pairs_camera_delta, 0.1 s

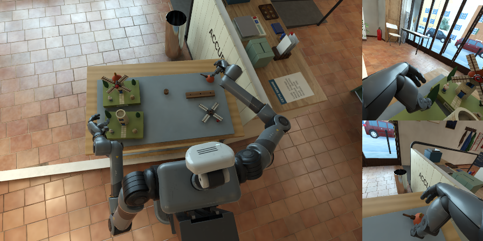R 211 -321 1229, -52 15 84, 41 -82 40, 72, tips 16 2 124, 28 91 125, 6 91 125, -13 41 66. L -439 -10 1083, 18 -49 85, 95 31 -2, 41, tips 17 -18 124, 26 -75 125, 6 -76 125, -13 -41 66. Base. Camera 1184, 10 -35 -93

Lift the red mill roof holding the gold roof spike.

R: position x=+10 y=+10 z=+50 rotation rx=+0.1 ry=+4.9 rz=+7.3 thumb thumb_x=+0 thumb_y=+0 thumb_z=+0 index index_x=+0 index_y=+0 index_z=+0 middle middle_x=+0 middle_y=+0 middle_z=+0 ring ring_x=+0 ring_y=+0 ring_z=+0 | L: position x=+0 y=+0 z=+0 thumb thumb_x=+0 thumb_y=+0 thumb_z=+0 index index_x=+0 index_y=+0 index_z=+0 middle middle_x=+0 middle_y=+0 middle_z=+0 ring ring_x=+0 ring_y=+0 ring_z=+0 | base forward=+0 left=+0 turn_left=+0.0
